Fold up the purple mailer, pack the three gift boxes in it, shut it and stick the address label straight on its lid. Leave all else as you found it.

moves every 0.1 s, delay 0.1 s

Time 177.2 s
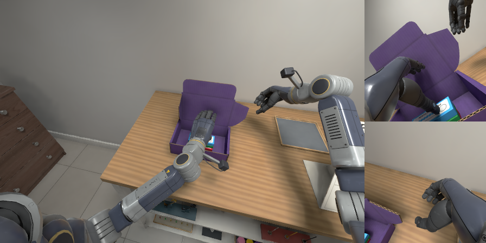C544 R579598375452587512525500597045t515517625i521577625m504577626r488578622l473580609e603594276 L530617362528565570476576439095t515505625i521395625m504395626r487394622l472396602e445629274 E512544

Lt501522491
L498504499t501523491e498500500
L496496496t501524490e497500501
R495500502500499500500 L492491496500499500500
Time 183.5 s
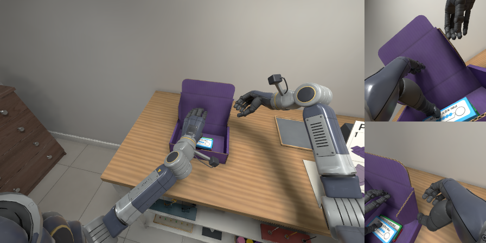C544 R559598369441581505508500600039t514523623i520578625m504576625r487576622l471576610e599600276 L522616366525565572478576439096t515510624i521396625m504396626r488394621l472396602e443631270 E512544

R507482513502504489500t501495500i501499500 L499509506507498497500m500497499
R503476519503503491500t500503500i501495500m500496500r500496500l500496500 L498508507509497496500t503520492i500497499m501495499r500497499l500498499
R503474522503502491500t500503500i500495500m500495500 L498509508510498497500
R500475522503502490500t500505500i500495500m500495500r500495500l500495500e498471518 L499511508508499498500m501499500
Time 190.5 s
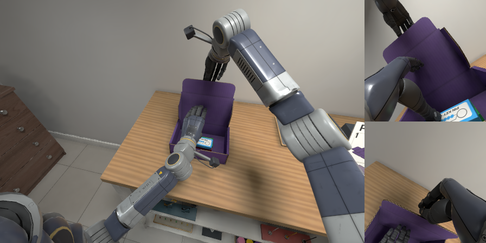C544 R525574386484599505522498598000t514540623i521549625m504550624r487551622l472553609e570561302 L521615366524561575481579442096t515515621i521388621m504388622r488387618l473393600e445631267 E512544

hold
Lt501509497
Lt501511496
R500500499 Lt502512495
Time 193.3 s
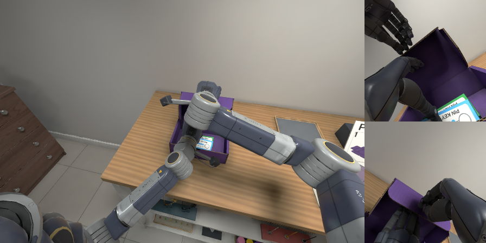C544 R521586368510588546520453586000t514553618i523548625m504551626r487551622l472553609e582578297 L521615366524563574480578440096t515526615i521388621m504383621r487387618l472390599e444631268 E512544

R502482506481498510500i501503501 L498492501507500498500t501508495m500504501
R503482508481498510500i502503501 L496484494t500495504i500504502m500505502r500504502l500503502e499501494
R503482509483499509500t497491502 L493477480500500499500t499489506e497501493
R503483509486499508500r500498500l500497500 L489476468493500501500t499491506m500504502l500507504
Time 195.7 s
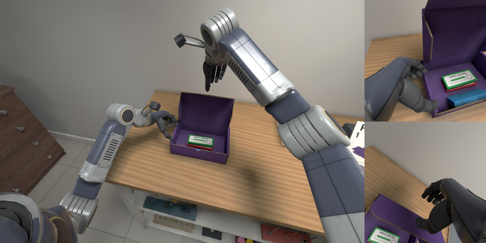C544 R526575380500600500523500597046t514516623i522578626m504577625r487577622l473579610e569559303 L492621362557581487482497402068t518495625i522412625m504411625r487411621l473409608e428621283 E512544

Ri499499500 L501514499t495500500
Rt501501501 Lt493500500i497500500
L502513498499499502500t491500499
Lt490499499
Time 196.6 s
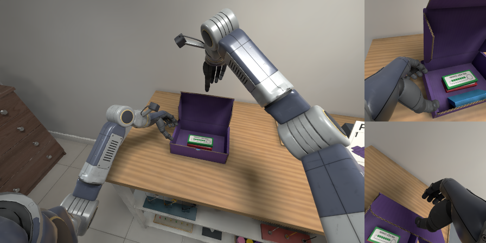C544 R526575380500600500523500597045t515517624i521577626m504577625r487577622l473580610e568559303 L491621362558581488483498402069t519496624i523412626m504411625r487411621l473409608e428621283 E512544

Lt485498499
Li495499500
Lt485498499
Lt484498499
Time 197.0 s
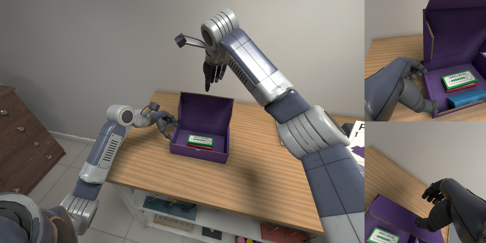C544 R526575381500600500523500597045t515517624i521577626m504577625r487577622l473580610e568559303 L491621362558581488483498402068t518495624i521412626m504411625r487411621l473409608e428621283 E512544

L501512499
L501505498t484498499i496498499
L501497496t493497500i499499500r500501500l500501501
L500489494501501502500t499490500i501504500m500503500
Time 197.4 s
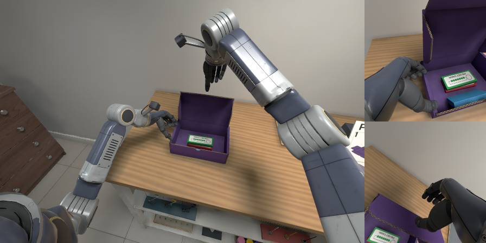C544 R526575381500600500523500597045t515517624i521577626m504577625r487577622l473580610e568559303 L492620362557581488483497402068t515495625i519411626m504411625r487411621l473409608e428621284 E512544

L499482487504502504500t503479498i502511500m500506499r500505500l500505501
L499481476506503506500t506466494i501518499m500510499l500504500e494498498
L505486471507504509500t504469492i501519498m500513499r500508500l499506500
L520491476507503513500t500511501i501500500m500503501r500505500l499498499
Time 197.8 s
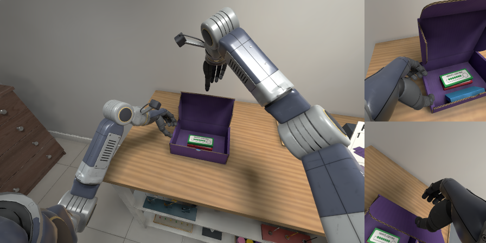C544 R526575380500600500523500597045t515517624i521577626m504577625r487577622l473580610e568559302 L491614356552585490481500402040t515474623i520421625m504417624r487415621l473416611e427620283 E512544

L536495483505502515500m500500501r500504500
L546500491504501515500t499523505i500492501m500498501r500502500l500499499
L548505497503500513500t500508501m500501500r500502500l500504500
L542507501502499509500t500501500i500501500r500502500l499503500e522483529
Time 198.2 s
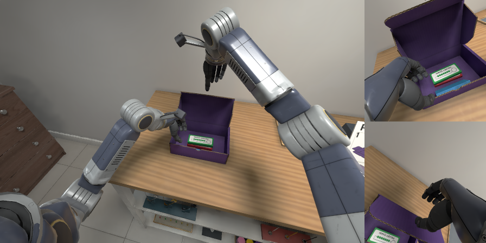C544 R526575380500600500523500597045t515517624i521577626m504577625r487577622l473580610e568559302 L504612349533594496477504403046t515483624i521422625m504421625r487420621l472415610e430616292 E512544

L533509502502500505500i500501500l500503500
L521513502501500503500
L511516501
L504516500
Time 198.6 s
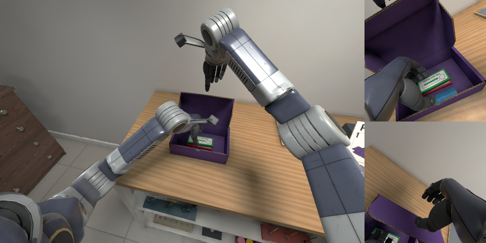C544 R526575380500600500523500597045t515517624i521577626m504577625r487577622l473580610e568559302 L518617350523597498477503403046t515484624i521423625m504422625r487422622l472419610e438611301 E512544

L501514499501500500500
hold
L500501499
hold
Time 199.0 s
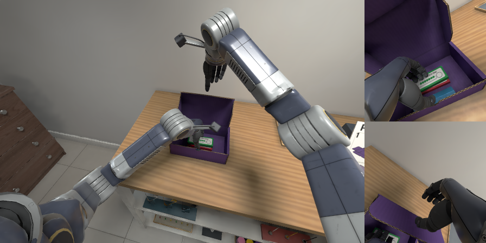C544 R526575380500600500523500597045t515517624i521577626m504577625r487577622l473580610e568559302 L519623350523597499478504403046t515484624i521423625m504422625r487422622l472420610e439614298 E512544

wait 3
L500500498
hold
hold
L500502499
L499505499
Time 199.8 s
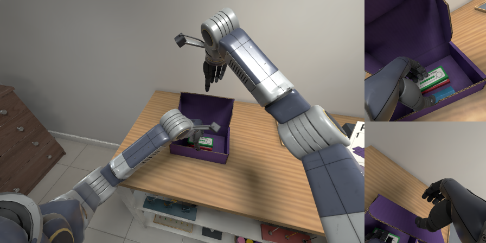C544 R526575380500600500523500597045t515517624i521577626m504577625r487577622l473580610e568559302 L519623350523597499478504403046t515484624i521423625m504422625r487422622l472420610e439614298 E512544

L499507499
L500506499
L500504499
hold
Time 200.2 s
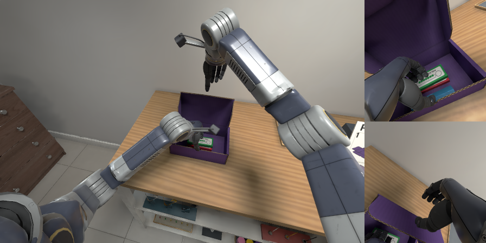C544 R526575380500600500523500597045t515517624i521577626m504577625r487577622l473580610e568559302 L519625350523597499478504403045t516483624i521423625m504422625r487422622l472420610e438615296 E512544

hold
L500501503
L501501507
L502501509t498500500
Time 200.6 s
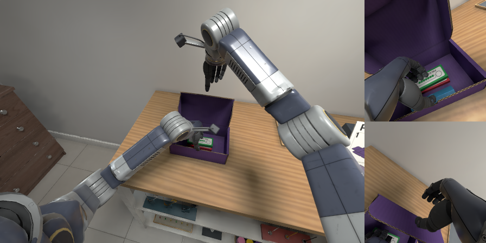C544 R526575380500600500523500597045t515517624i521577626m504577625r487577622l473580610e568559302 L519625351523597498478504403047t516485624i521423625m504422625r487422622l472420610e439615297 E512544

L503502509
L503503510t498497500
L502503510t497496500
L502504509e499496504
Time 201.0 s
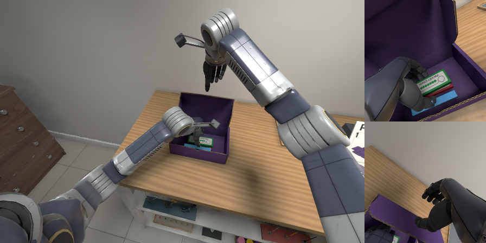C544 R526575380500600500523500597045t515517624i521577626m504577625r487577622l473580610e568559303 L520625356523597498478503403046t516484624i521423625m504422625r487422622l472420610e440613300 E512544

L502503508
L502502508t497500501
L502500508
L501494507t497503501
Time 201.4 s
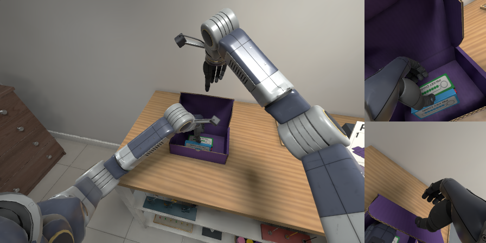C544 R526575380500600500523500597045t515517624i521577626m504577625r487577622l473580610e568559302 L521625360523597498478503403043t516480624i521423625m504422625r487422622l472420610e440611302 E512544

L500488505
L500489502t501502499
hold
hold
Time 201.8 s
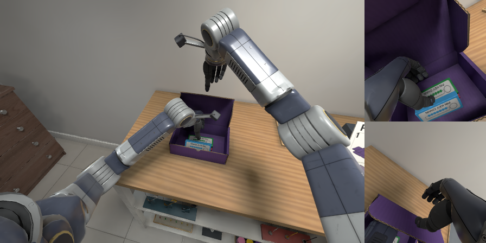C544 R526575380500600500523500597045t515517624i521577626m504577625r487577622l473580610e568559302 L521622362523597498478504403045t514483625i521423625m504423625r487422622l472420610e441609304 E512544

Lt501500500
L500498497
L498492489
L493485480i500499500
L484481473500501499500
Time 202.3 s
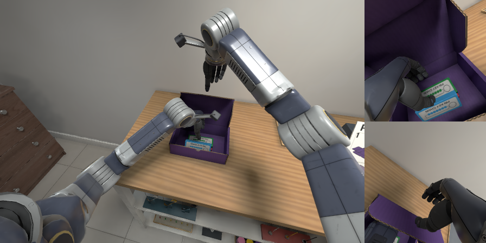C544 R526575380500600500523500597045t515517624i521577626m504577625r487577622l473580610e568559302 L521621360523597499478504403046t515484624i521423625m504423625r487422622l472420610e440609303 E512544

L473480470499501497500t500503500i500497500m500497500r500497500l500498500e481507488
L457485476498500493500e472514475
L444493487496500489500t500504500i500496500m500496500r500496500l500496500e469521461
L442499504495501485500t500506500i500494500m500494500r500494500l500494500e474521457
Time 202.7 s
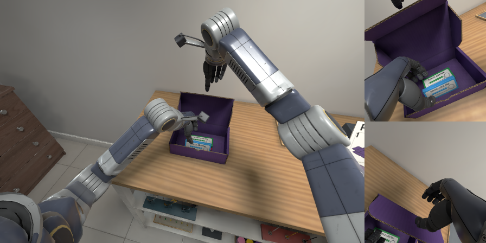C544 R526575380500600500523500597045t515517624i521577626m504577625r487577622l473580610e568559302 L509613349528596498477505403050t515485624i521421625m504421625r487420622l472418610e432613297 E512544

L448503518494500482500t500504500i500496500m500497500r500497500l500496500e484515465
L470507528492498484500t500507500i500494500m500494500r500494500l501497500e494504487
L493510531492496488500t500503500i500497500m500497500r500497500l500498499e501497506
L506514521495497494500t500504500i500496500m500496500r500496500l500497499
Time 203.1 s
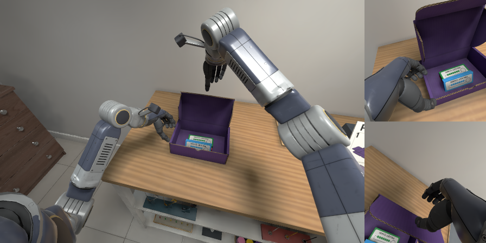C544 R526575380500600500523500597045t515517624i521577626m504577625r487577622l473580610e569559302 L490614355550586490479501402060t515491624i521415625m504416625r487415622l472413610e426619283 E512544

L509517508497498498500l500498499
L506515501
L502512499
L500511498
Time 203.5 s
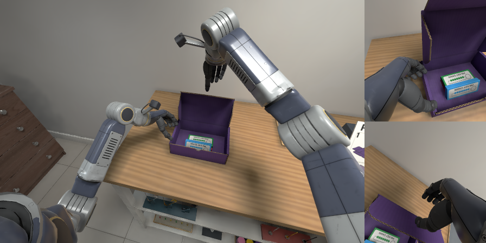C544 R526575380500600500523500597045t515517624i521577626m504577625r487577622l473580610e568559302 L492620361556582486482496402068t515494624i521412625m504412625r487411622l473413610e427620283 E512544

L500514498
L501514499
Lt494500500i497501500
Lt492500500
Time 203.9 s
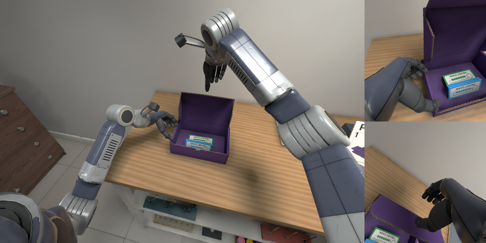C544 R526575380500600500523500597045t515517624i521577626m504577625r487577622l473580610e568559303 L491621362557581487482498402069t521495624i524411625m504412625r487411622l473413610e428621283 E512544

L502513498t491499500
R500500499 Lt490499500i496500500
R500503494 Lt489498500i495500500
R499506489e510504498 Lt488498500
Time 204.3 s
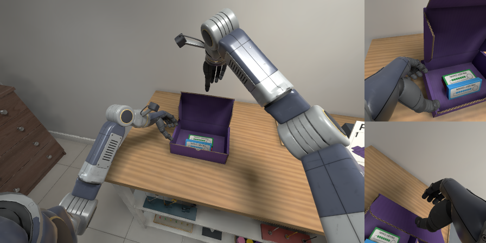C544 R526575380500600500523500597045t515517624i521577626m504577625r487577622l473580610e568559303 L491621362557581488482498402069t520496624i524412625m504412625r487411622l473413610e428621283 E512544

R498508487e509507498 Lt487498499i494500500
R498508485500501500500e506509499 Lt486498499
R496510481e508510498 Lt486498499
R494513477 Lt486498499i495501500
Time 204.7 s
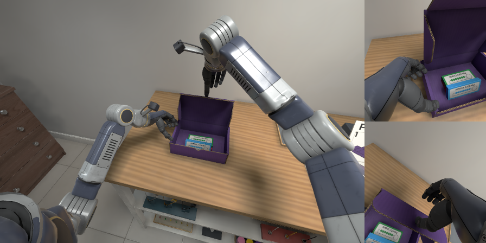C544 R525578375500600500523500597045t515517624i521577626m504577625r487578622l473580610e572562303 L491621362557581487482498402069t519496624i522411625m504412625r487411622l473413610e427621284 E512544

R494515475 Lt485498499
R494517474 Lt485497499
R494519475 Lt485497499
R493521476t500498500 Lt485497499
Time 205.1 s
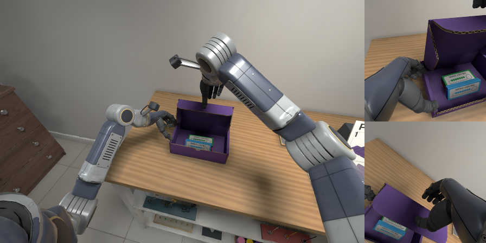C544 R523584364500600501524500597044t515518624i521577626m504577625r487578622l473580610e576569301 L491620362557581487482498402069t517496624i521411625m504412625r487411622l473413610e427621284 E512544

R494522477501500499500 Lt484497499
R495523479504500498500
R496522483509500497500
R496520487513500496500e510515492 Lt483496498
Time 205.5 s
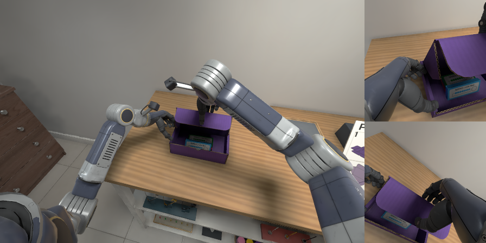C544 R520593354501600504524496597047t515515624i521577626m504577625r487578622l473580610e579577299 L491620362557581487482497402069t517495624i521411625m504412625r487411622l473413610e427621284 E512544

R497519491516500496500m501500501
R498520494518500496500t500502500
R499522498516500496500t500503500i500499500 Lt483496498
R500522501513500497500i500499499 L500515499500500502500t482496499i497502501
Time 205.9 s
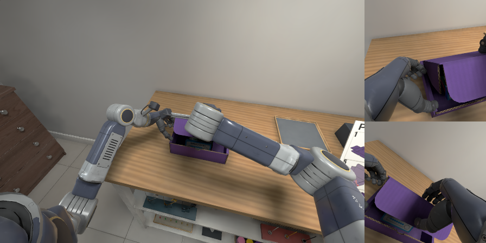C544 R519601350506596527523472593049t515514624i521577626m504578626r487578622l473580610e583585295 L492620363557581487482497402069t517495624i520411625m504412625r487411622l473412610e427621284 E512544

R500521504508500498500t500504500
R500519505505500498500e503506496
R501512505t501505500 Lt482496498i498502500
R501505504i500499500m499498499r500494500l500494500 Lt494495500i500500499m500501500
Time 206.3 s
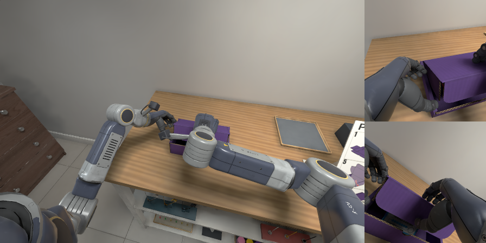C544 R519610350509591540521459589049t514514624i521577625m505578626r487578622l473580610e584590292 L491620363557581487482497402068t516495625i520411626m504412625r487411622l473412610e427621284 E512544

Rt501509499i500497500m499497499 Lt498486499i500504500m500504500
Lt499477498i500509500m500506500
Rr500499500 Lt497479498
Rr501498499 Lt496486499i498509500m500501500
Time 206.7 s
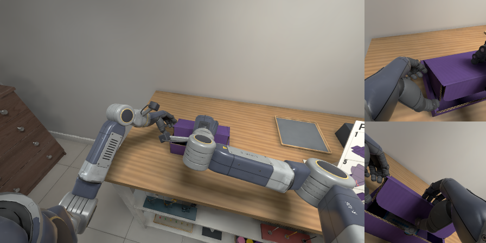C544 R519610350510591541521458588047t514515624i521576625m504577625r487574622l473574610e585590292 L491621362557581487482497402064t520492625i523411626m504415625r487411622l473412610e428621284 E512544

Lt494495500i498508500m500498500
R501502502501500500500t502506500r500499500 Lt493500500i498505500m500497500
R501506502503500499500t501504500i500499500m501499500 Lt493503500i497504500m500497500
R501510501504500499500t501503500 Lt493504500i497502500m500497500
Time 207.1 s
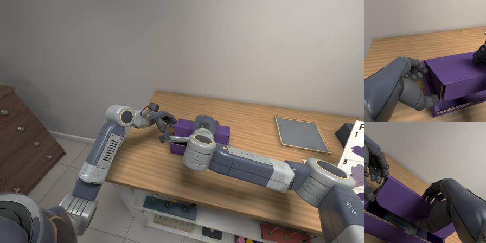C544 R519611350510591541521458588046t514515624i521576625m504577625r488574622l473574610e585590291 L491621363557581488482498402057t523486624i524412626m504415625r487411622l473412609e428621283 E512544

R500513500504500499500t501502500i500501500 Lt493505500
R500512500503500499500 Lt493505500i497501500
R500511500 Lt493506500
R500509498499500500500t501508499i500498500 Li497500500m500499500
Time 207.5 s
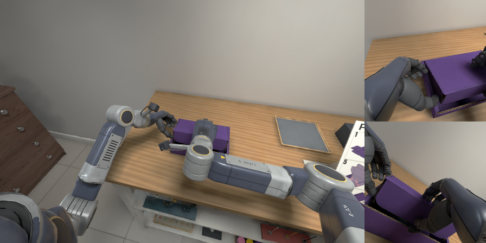C544 R519614350511588547520452585049t514513625i521577625m505577625r487574622l473574610e585592290 L491621363557581489482499402059t523487624i524413625m504413625r487411622l473412609e428621283 E512544

R499504494497500501500t501511499i500497500 Lt493506500
R498501490496500501500
R497501488496500501500t501508499m500495499e497499501 Lt493506500
R497504489496500501500i500496500r500498499l500499500 L501510497
